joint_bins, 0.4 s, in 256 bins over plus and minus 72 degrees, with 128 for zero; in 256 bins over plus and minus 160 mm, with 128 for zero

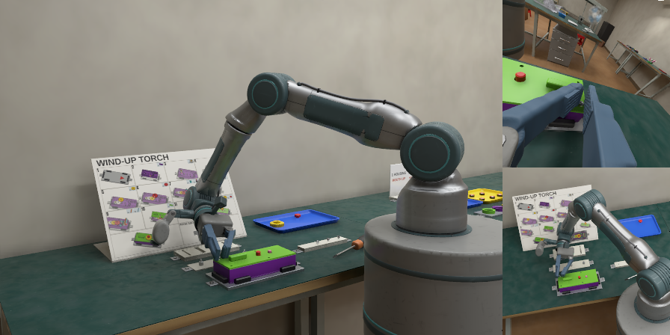R joints -23 66 82 44 95 13, 388 337 865, -87 39 -31, 35 92 17, 7. Torso joints 182. Base. Camera -553 1026 1245, 76 -64 -15, -65 -76 -2

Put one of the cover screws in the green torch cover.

128 128 128 128 128 128 46 128 128 128 128
